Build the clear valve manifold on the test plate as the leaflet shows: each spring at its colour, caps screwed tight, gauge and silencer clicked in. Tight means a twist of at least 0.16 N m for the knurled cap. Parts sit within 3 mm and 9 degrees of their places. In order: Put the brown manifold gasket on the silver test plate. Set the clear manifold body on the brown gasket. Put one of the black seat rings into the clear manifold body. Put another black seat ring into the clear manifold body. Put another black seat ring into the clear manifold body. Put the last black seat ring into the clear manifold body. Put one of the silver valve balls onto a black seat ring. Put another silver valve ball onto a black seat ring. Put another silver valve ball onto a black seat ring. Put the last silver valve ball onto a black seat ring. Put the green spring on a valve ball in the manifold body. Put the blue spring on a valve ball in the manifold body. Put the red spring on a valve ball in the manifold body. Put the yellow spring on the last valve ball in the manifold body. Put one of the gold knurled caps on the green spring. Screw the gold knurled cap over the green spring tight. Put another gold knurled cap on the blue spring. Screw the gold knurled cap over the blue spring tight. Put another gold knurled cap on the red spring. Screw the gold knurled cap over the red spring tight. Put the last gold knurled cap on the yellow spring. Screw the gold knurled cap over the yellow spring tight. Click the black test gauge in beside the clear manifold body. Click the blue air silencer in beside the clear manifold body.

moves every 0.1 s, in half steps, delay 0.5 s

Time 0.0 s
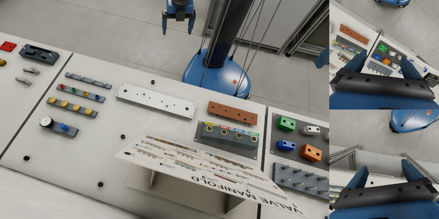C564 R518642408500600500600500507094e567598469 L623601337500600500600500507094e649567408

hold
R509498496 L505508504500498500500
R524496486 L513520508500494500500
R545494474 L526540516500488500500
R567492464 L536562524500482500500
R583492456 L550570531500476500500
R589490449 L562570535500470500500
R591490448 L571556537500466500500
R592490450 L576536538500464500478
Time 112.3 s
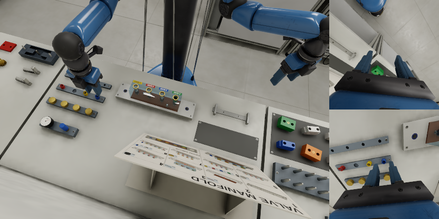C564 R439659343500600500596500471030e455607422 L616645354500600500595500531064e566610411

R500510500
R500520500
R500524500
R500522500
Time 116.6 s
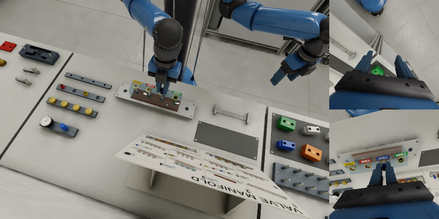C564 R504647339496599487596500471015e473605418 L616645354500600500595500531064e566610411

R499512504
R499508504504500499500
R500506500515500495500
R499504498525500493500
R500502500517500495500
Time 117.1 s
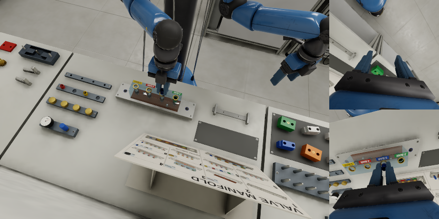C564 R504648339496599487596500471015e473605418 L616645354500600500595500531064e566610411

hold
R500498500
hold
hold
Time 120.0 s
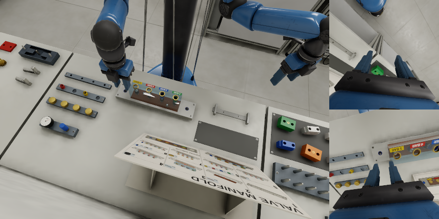C564 R465649345501600500596499471030e461607423 L616645354500600500595500531064e566610411

R396514515
R396512515
R398512514
R405512512
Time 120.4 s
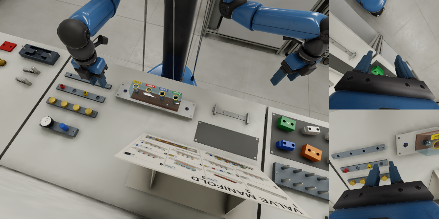C564 R442652349501600500596499471030e456608426 L616645354500600500595500531064e566610411

R416516513
R438520508
R460524506
R480520502
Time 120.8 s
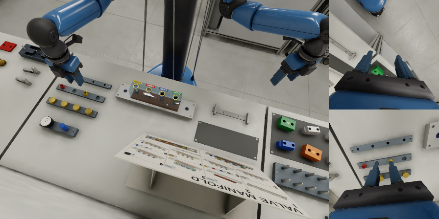C564 R419655352501600500596499471030e451607425 L616645354500600500595500531064e566610411

R494514500
R500508500
hold
hold
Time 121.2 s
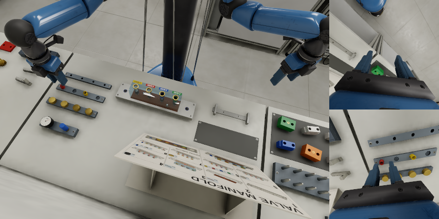C564 R403659354501600500596499471030e445606423 L616645354500600500595500531064e566610411

hold
R502510499
R502520499
R502526499
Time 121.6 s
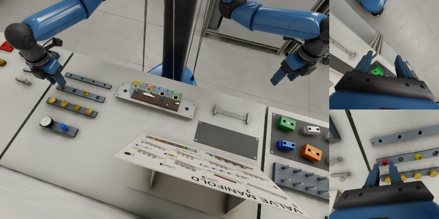C564 R401662355500600500596500471030e444606422 L616645354500600500595500531064e566610411

R502524499
R500516500
R500508500
R500504500
hold
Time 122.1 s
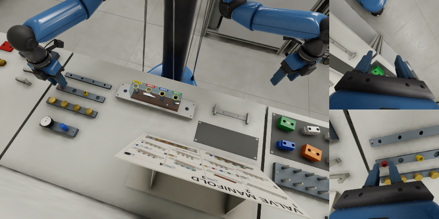C564 R402664355500600500596500471030e444606422 L616645354500600500595500531064e566610411

hold
R500500500500500500471
hold
hold
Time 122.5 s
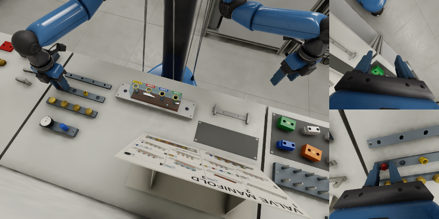C564 R402668354500600500596500471030e444606422 L616645354500600500595500531064e566610411

hold
hold
hold
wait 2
R502486501
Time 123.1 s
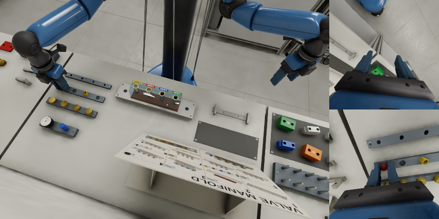C564 R402669354500600500596500471016e444606422 L616645354500600500595500531064e566610411

R508474500
R530472497
R554472492498500501500
R578472489496500501500
R597472488496500501500
R603472488496500501500
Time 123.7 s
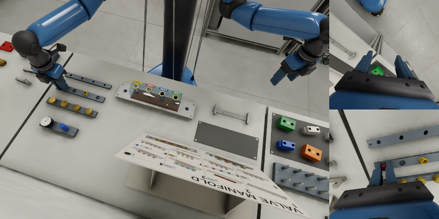C564 R402667354500600500596500471015e445606422 L616645354500600500595500531064e566610411

R603474488496498499500
R603474488496498499500
R605474487496500499500
R604474485496500499500
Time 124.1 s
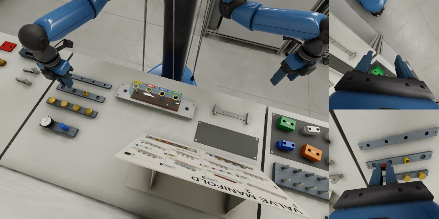C564 R413661353499600498596500471015e449607425 L616645354500600500595500531064e566610411

R604472485496500499500
R605472487496500499500
R604472485496500499500
R604472485496500501500
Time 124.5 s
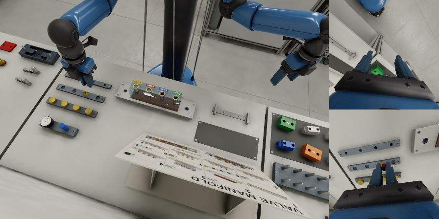C564 R436655350498600495596501472015e456609430 L616645354500600500595500531064e566610411

R602474486496500501500
R596478486496500499500
R586486487496500499500
R564504491
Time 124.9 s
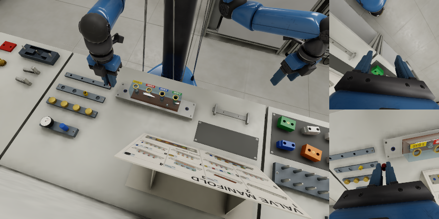C564 R459649347497600491596500471015e460609430 L616645354500600500595500531064e566610411

R542518494498500499500
R522520498
R506516500
hold
